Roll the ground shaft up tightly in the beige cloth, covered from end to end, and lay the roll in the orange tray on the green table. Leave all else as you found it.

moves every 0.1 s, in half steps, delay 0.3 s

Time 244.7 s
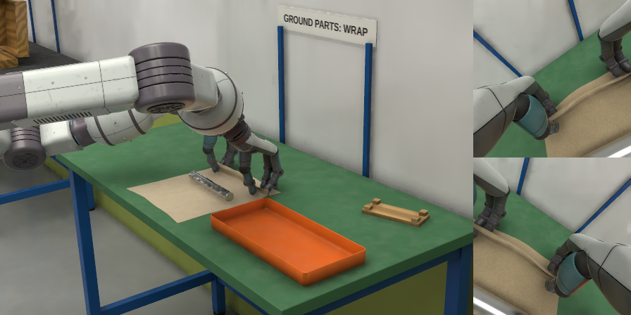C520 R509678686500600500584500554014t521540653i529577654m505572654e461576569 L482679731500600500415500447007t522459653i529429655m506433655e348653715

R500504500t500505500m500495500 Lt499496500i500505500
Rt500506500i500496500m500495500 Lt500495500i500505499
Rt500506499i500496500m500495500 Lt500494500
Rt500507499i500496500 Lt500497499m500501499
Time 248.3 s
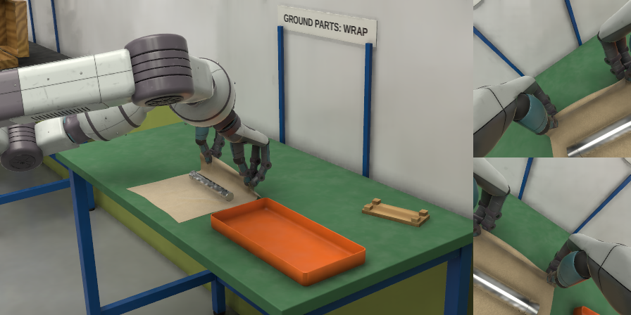C520 R500670681501600501584498554000t521552654i529567656m504559654e461571561 L474671726502600501415502447000t521453654i530438655m504443653e342656718

R443500464504500495500 L443500466504500495500
R451504467505500493500 L448504470505500493500
R456508471504500491500 L456506471505500493500
R459510474506500492500 L459510474506500492500
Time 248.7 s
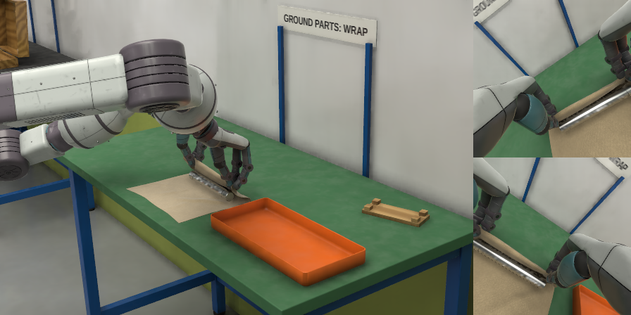C520 R488669674507600505584492553000t521552654i529567656m504559654e460571550 L461670718507600504416508447000t521453654i530438655m504443653e332664720

R461512473506500492500 L460510477506500492500e455526505
R463512474506500492500 L460514477506500492500e453524504
R464512477506500492500 L462512476506500492500e455524499
R469514481503500493500 L469514481505500493500e460522497
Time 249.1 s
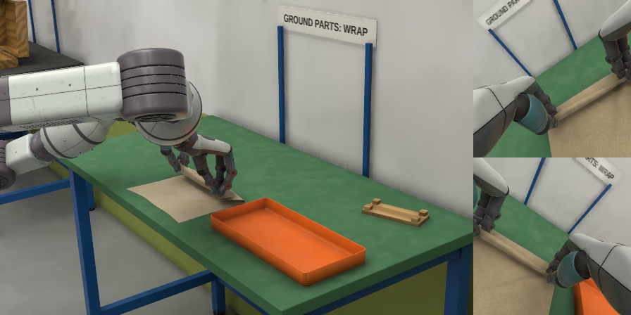C520 R479671668514599509583484553000t521552654i529567656m504559654e460574544 L453671712514599509417516447000t521453654i530438655m504443653e322670720

R475516483502500494500 L476516486502500494500e468518498
R482516486502500494500 L479516487502500494500
R483516489504500495500 L481516488503500497500
R490516494 L489516495503500497500
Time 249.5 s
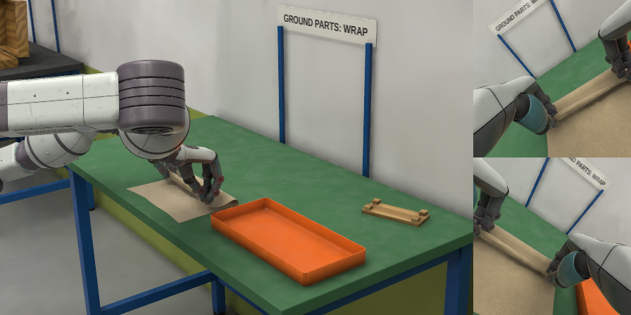C520 R473673664519597512582477552000t521552654i529567656m504559654e459578540 L446674708519597512418523448000t521453654i530438655m504443653e313675719

R496514498501500498500 L496514498
R500510500 L499510502
hold
hold
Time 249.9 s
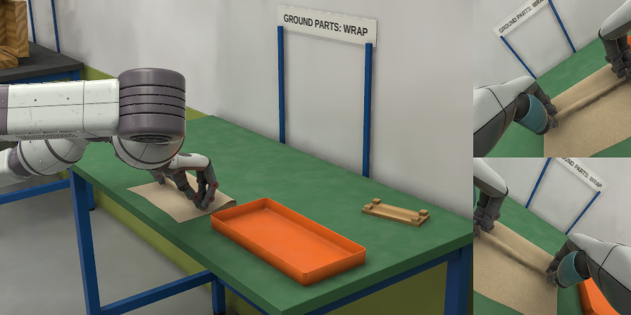C520 R471676662522597514582474552000t521552654i529567656m504559654e460581539 L444677706522597514418526448000t521453654i530438655m504443653e309678718

hold
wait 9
Rt505537482i500474487m503490494 Lt505464484i498525488m503508496
Rt503523490i500486493m502499497 Lt503477490i499513494m502500498
Rt501499497i501506499m501512500 Lt501498498i500492501m500486501
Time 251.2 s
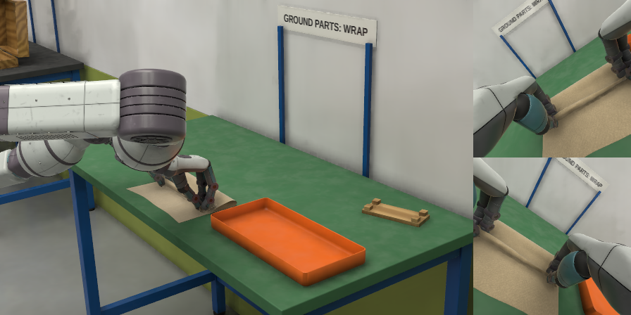C520 R471677662522597514582474552000t521552654i529567656m504559654e460581539 L444678707522597514418526448000t521453654i530438655m504443653e309678718

Rt499485499i501514500m499518501 Lt500509500i499483501m499482501
Rt499482500i500511499m500518501 Lt500513500i499484499m500482501
Rm500510500 Li499488499m500489501
Rt500493501i500501500m500503500 Li500496499m500496500
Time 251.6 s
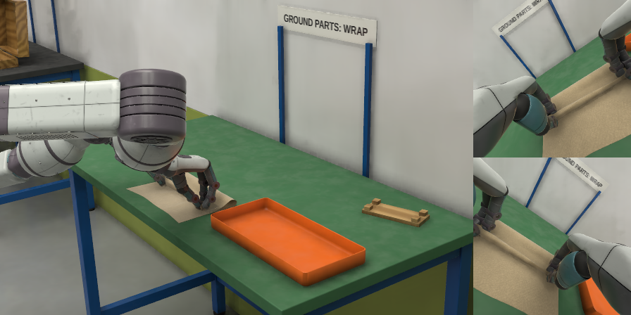C520 R471677662522597514582474552001t522550652i530573655m506570654e460581539 L444678707522597514418526448001t522453652i530430655m506431653e309678718

Rt500496501m500499500 Lt500504501i500500501
Ri500499500 Lt500504501i500501500
R500502500 Li500501500
R500500500 L501500498
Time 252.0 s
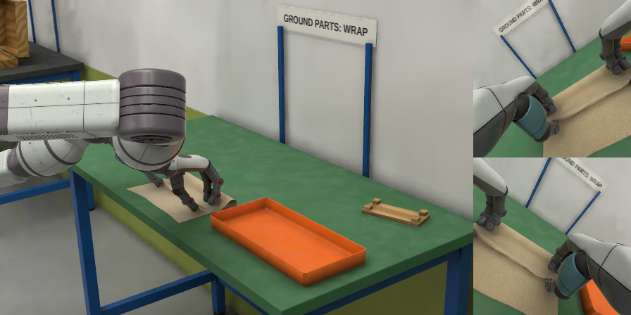C520 R471677662522597514582474552022t521538653i530580655m506580655e460581539 L444677707522597514418526448022t522463653i530420655m506421654e309678719

R500498500t500497501 L501498498t499503501
R500492500 L500492500t499503501
R500476500 L500476500
R500460500t500501500 L502458501t500499500
R502448496e495484476 L509448499501500498500t500497500
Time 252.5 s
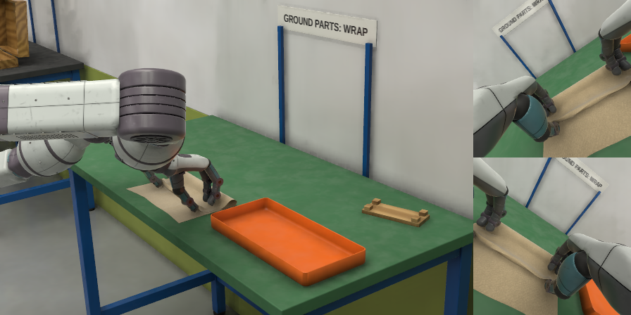C520 R471676662522597514582474552024t521535653i530579654m506579654e460580539 L444677707522597514418526448024t521466653i530421655m506421654e309677719

R506446485499500502500t500502500e490480466 L522454500502500496500e518488503
R514446465495500507500e483472446 L539474501505500493500e532486500
R523450444493500512500 L554496500506498492500e533492494
R529452430492500514500 L561506499506500490500
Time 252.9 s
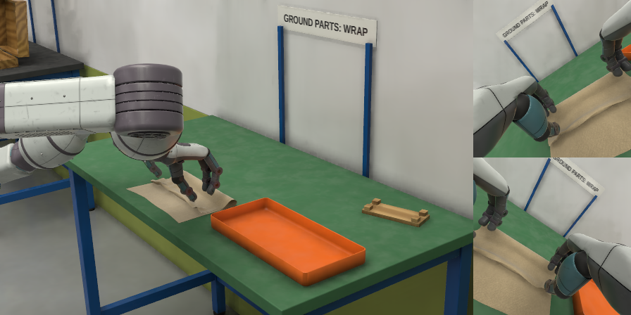C520 R471666661522597514582474552023t521536653i530579654m506579654e458577534 L446667707524596514419528449023t521464654i530421655m506421654e314674719

R530450422492500514500 L561506499509500489500
R529452419489500515500 L561510499509500489500
R530452422489500515500 L561510499507500488500
R530456428489500515500 L560510501507500488500
